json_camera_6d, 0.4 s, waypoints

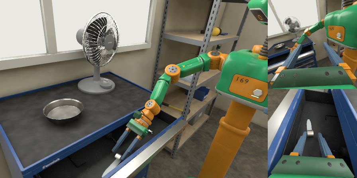R -57 251 641, -60 75 -26, -73 -39 56, 40. L 427 64 493, -49 -37 79, 86 -4 51, 80. Camera 538, 10 -89 -44
{"right": {"position": [-0.057, 0.251, 0.641], "rotation": [-0.322, -0.530, -0.785, -0.731, -0.387, 0.561], "gripper": 0.040}, "left": {"position": [0.427, 0.064, 0.493], "rotation": [0.159, -0.928, -0.336, 0.859, -0.038, 0.510], "gripper": 0.080}}

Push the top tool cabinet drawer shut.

{"right": {"position": [-0.053, 0.217, 0.624], "rotation": [-0.342, -0.502, -0.795, -0.725, -0.398, 0.563], "gripper": 0.040}, "left": {"position": [0.427, 0.064, 0.493], "rotation": [0.159, -0.929, -0.335, 0.859, -0.037, 0.511], "gripper": 0.080}}
